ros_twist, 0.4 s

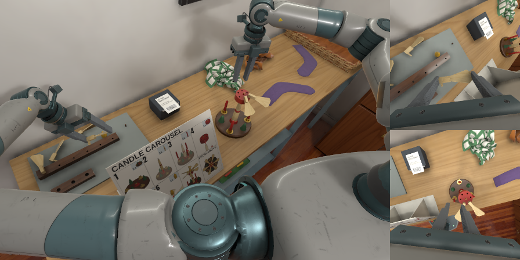R 633 -49 323, -2 0 -100, 10 -100 0, 34. L 529 523 172, 15 -43 -89, 0 -90 44, 99. Base. Camera -1 299 885, 57 -17 -80, -18 -98 9

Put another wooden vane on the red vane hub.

right_twist: {linear: {x: 0.129, y: 0.228, z: 0.026}, angular: {x: -0.01, y: -0.01, z: 0.11}}
right_gripper: {position: 0.034}
left_twist: {linear: {x: 0.096, y: -0.243, z: 0.074}, angular: {x: -0.38, y: -0.60, z: -0.71}}
left_gripper: {position: 0.095}
cmd_vel: {linear: {x: 0.000, y: 0.000}, angular: {z: 0.000}}
